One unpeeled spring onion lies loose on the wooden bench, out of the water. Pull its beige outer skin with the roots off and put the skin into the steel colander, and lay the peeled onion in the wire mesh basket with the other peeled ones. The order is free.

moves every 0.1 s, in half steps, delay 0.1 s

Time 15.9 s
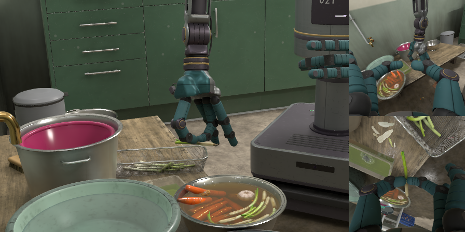C518 R514637625496595470567525570000t500483708i537632728m500511711r463641725e535445666 L589575607401507512513526596023t500527708i537336707m500476710r463336707e756490611

R496470524487464505500e491488509 L463500513517498490500e479500488
R496470526485464505500e485492515 L452502516519496488500e468496481
R493472529485464505500 L440504516524496484500e458494476
R491472529485464507500 L434508520528494481500e454498478
R491474527485464507500 L428508521530494479500e450500477
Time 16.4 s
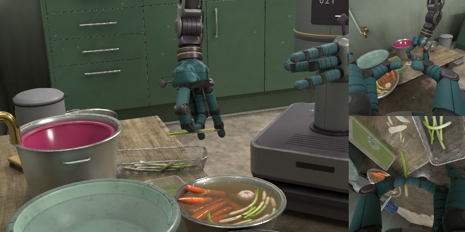C518 R512631630502591459544536582000t500483708i537632728m500511711r463641725e534442667 L578577610402515512513508599023t500527708i537336707m500476710r463336707e750490608

R491476529484466504500 L427508523532494477500e446500477
R489476531485466505500 L427508523532494477500e442502478
R489476533485464505500 L427508523530494477500e438500478
R491476529484464504500 L427510523530494479500
R489480533484464504500 L427512523530494479500
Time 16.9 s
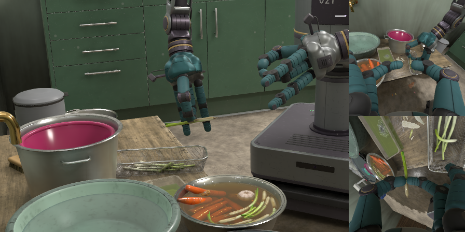C518 R510624637512585449511550586000t500483708i537632728m500511711r463641725e527441674 L558581617406531514506474596023t500527708i537336707m500476710r463336707e732489600

R489478531484464504500 L427512523530494479500
R489478533485464505500 L427512523530494479500
R489478533484464504500 L429514523530494477500
R489480531484464504500e480524524 L429516525530494477500
R487482533483464506500 L429516525530494479500e375452482
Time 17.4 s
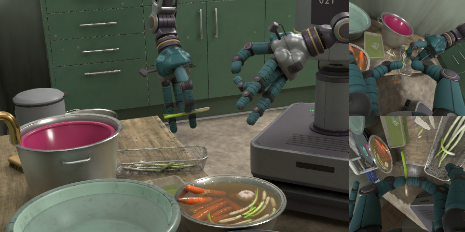C518 R508619645525579444482561577000t500483708i537632728m500511711r463641725e520444682 L540586623412543521494446584023t500527708i537336707m500476710r463336707e705481593

R489482531485464507500 L431518528530494479500e370448490
R489482533485464507500 L433522528530494477500e363446499
R489480531484464504500 L433520528530494477500e356444510
R489482531484464504500 L435522528528494477500e355450522
R489484531485464505500 L435524530528492479500e356458535
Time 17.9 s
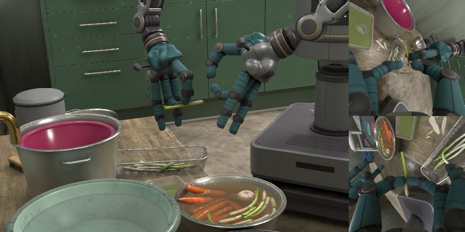C518 R505615652537574443458568560000t500483708i537632728m500511711r463641725e517447686 L524592630419550531480428567023t500527708i537336707m500476710r463336707e677469593

R491484531485466507500 L437526532528492479500e355468547
R491484527485468505500 L438528534530494477500e358476559
R494488522490478503500 L443528533528494477500e371490564
R497492508496488502500 L447528533526494478500e387502568
L455526532522494482500
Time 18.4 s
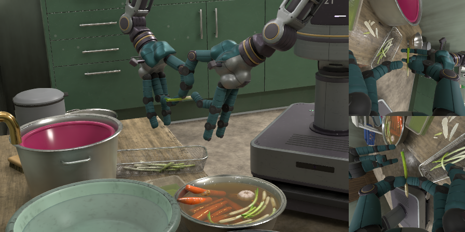C518 R503612659548570447441571539000t500483708i537632728m500511711r463641725e513452691 L508600640429554544462417540023t500527708i537336707m500476710r463336707e636462608

L463524529517494486500
L474520522513494489500
L482514516509494493500
L491504507502496496500
L498498502
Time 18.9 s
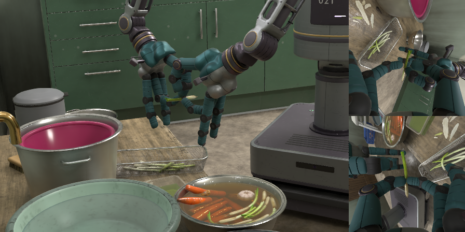C518 R503612659548570447441570540000t500483708i537632728m500511711r463641725e514452691 L501606645432555549453416528023t500527708i537336707m500476710r463336707e625467617

hold
R502496502
L500496500500500500500
hold
hold
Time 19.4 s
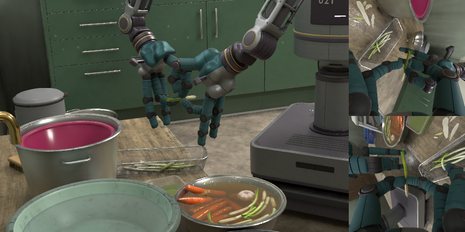C518 R503612659548570447441571540000t500483708i537632728m500511711r463641725e514452691 L501606645432555549452417529023t500527708i537336707m500476710r463336707e624466617

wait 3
R502496500 L504494500
hold
R504494498
L504496500
R502496500
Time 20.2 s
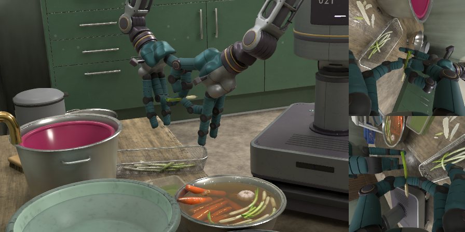C518 R504612659548570447441571539000t500483708i537632728m500511711r463641725e514452691 L501605645432555548453417529023t500527708i537336707m500476710r463336707e625466617

hold
L497498506
L493504513
L488512523
L485516527
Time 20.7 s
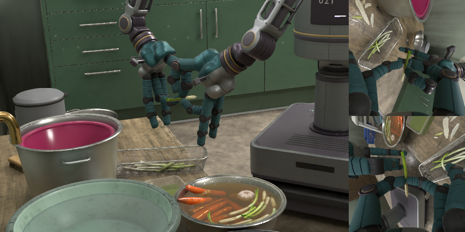C518 R504612659548570447441571540000t500483708i537632728m500511711r463641725e514452691 L500607646433555549453417529023t500527708i537336707m500476710r463336707e624467618

L487516527
L490510521
L495504514
L499500508
hold
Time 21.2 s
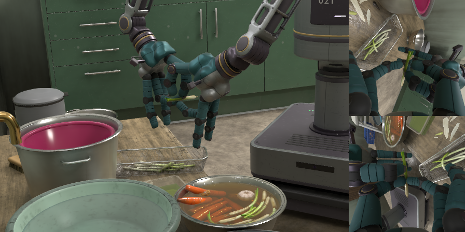C518 R504612659548570447441571540000t500483708i537632728m500511711r463641725e514452691 L497610652432555549453417529023t500527708i537336707m500476710r463336707e622471621

hold
L502496500t500495500m500505500
hold
Lt500495500
Lt500496500m500505500
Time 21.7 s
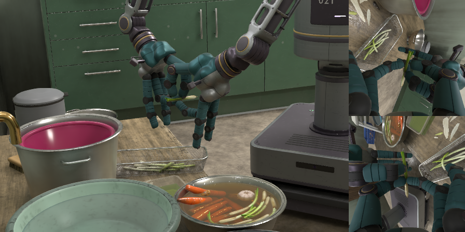C518 R503612659548570447441571540000t500483708i537632728m500511711r463641725e514452691 L497610652432555549453417529015t500523708i537336707m500480710r463336707e622471621

Lt500497500m500505500
Lt500497500
Lt500496499m500505500
Lt500496499m500505500
Lt500496499m500505500
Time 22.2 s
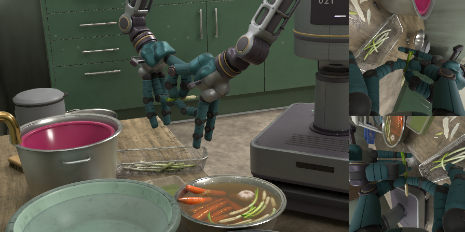C518 R503612659548570447441571540000t500483708i537632728m500511711r463641725e514452691 L497610652432555549453417529003t500519708i537336707m500487711r463336707e622471621

Lt500501500m500501500
Lt500499499i500501501m500502498r500501501
Lt500498498i500507506m500504497r500507506
Li500511509r500511509
Li500512509r500512509
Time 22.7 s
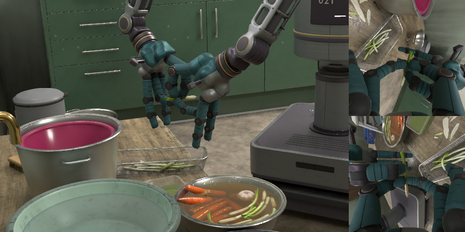C518 R503612659548570447441571540000t500483708i537632728m500511711r463641725e514452691 L497610652432555549453417529002t500518707i537340710m500488710r463340710e622471621

Li500510508r500510508
L502496502i500510507r500510507
Li500511507r500511507
L504496502i500506504r500507504
Li500507504r500507504
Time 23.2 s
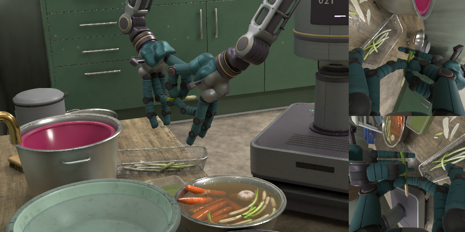C518 R503612659548570447441571540000t500483708i537632728m500511711r463641725e514452691 L497610652432555549453417529002t500518707i537358723m500488710r463358723e622471621

Li500507504r500507504
Li500505503r500508504
Li500505502r500506503
hold
hold
Rt500502499m500497499r500503498 Li500502501r500501501
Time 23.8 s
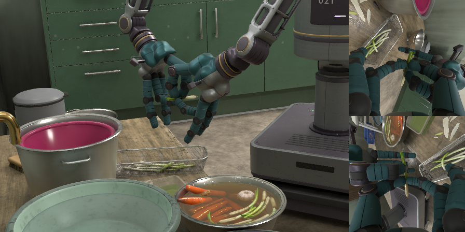C518 R504612659548570447441571539000t500483708i537632728m500511711r463641725e514452691 L497610652432555549453417529002t500518707i537367728m500488710r463367728e622471621

Rt500499500m500499500r500501500
Rm500501500
Rt500498500m500502500
Rt500497500m500503500
Rt500496500m500504500r500498502
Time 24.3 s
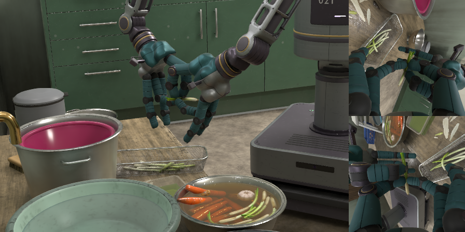C518 R503612659548570447441571540004t500481708i537632728m500513711r463641725e514452691 L497611652432555549453417529001t500518707i537368729m500488710r463368729e622471621

Rt500493500i500513493m500508500r500509494
Rt500495500i500522486r500515489
Rt500497500i500525484r500516488 Lm500503499
Ri500517488r500508494
Ri500511491m500501500r500507494
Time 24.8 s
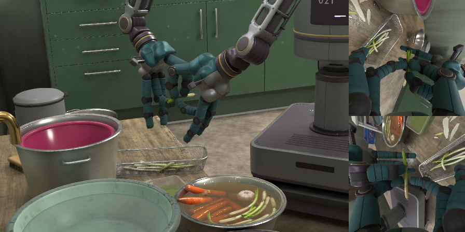C518 R504612659548570447441571540017t500476708i537655714m500520711r463655714e514452691 L497610652432555549453417529000t500518707i537368729m500489710r463368729e622471621

Ri500506495r500507494 Lt500498500
R500492504t500497500m500504500r500507493
R495486508i500502498
R490476517r500502498 Lt500497499m500503499
R488470525i500501499r500504496
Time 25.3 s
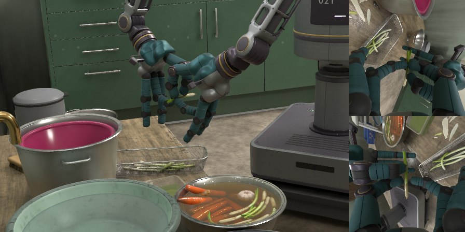C518 R502610660548570447441570540023t500473708i537663707m500524711r463658712e513450692 L497610652432555549453417529000t500517708i537368729m500489710r463368729e622471621

R488466537r500504496 Lm500504498
R491466547r500506494
R495468552r500504496
R501474550r500504496
R506480541
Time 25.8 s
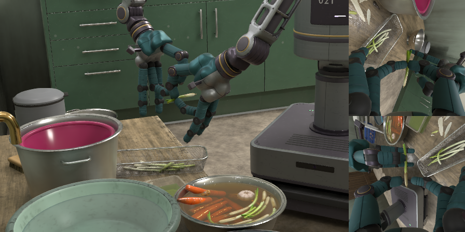C518 R500603671547570446441570540024t500473708i537665706m500525711r463656714e510444696 L497610652432555549453417529000t500517708i537368729m500489710r463368729e622471621

R507486533r500504496e495506508
R506490521r500504497
Rr500505496
hold
Rr500506494 L502496500
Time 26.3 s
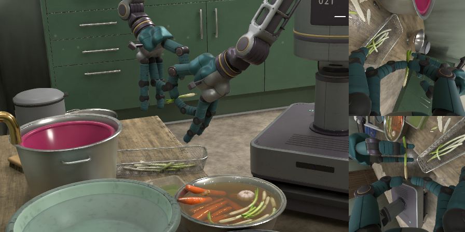C518 R501601676548570447441570540024t500473708i537665706m500525711r463658712e510443697 L497610652432555549453417529000t500517708i537368729m500489710r463368729e622471621

Rr500506494
Ri500499501
Rt500489510i500493506m500510509r500500499
Rt500465523i500479516m500539523r500486509
Rt500434526i500466522m500565525r500474516
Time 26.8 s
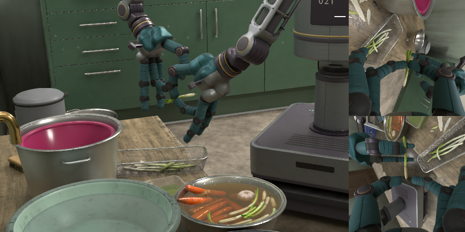C518 R501601676548570447441571539048t500462718i537657713m500538722r463650719e510443697 L497611652432555549453417529000t500517708i537368729m500489710r463368729e622471621

Rt500427516i500468520m500576513r500468516
Rt500440502i500473513m500550502
Rt500466496i500483507
Rt500484496m500511498r500496501
Rt500494498
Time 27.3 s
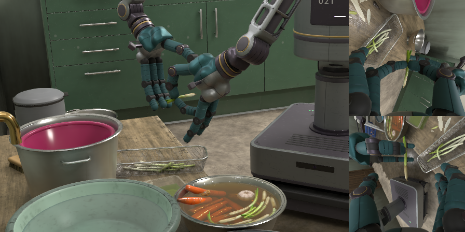C518 R501601676548570447441571539198t500384733i537619734m500611736r463618734e510443697 L497611652432555549453417529000t500517708i537368729m500489710r463368729e622471621

hold
R502496502498500502500t500506500i500495500m500495500r500495500 Lt500496498i500501501m500506497r500502500
R501492506495502506500t500513500i500490500m500489500r500490500 L500496500502498502500i500504502m500507497r500503501
R501490510493504511500i500488500m500489500r500489500 L496494498504496502500i500505502r500505502
R503488512493506515500t500509499i500489499m500490499r500489499 L494494497504494502500i500505502r500504502
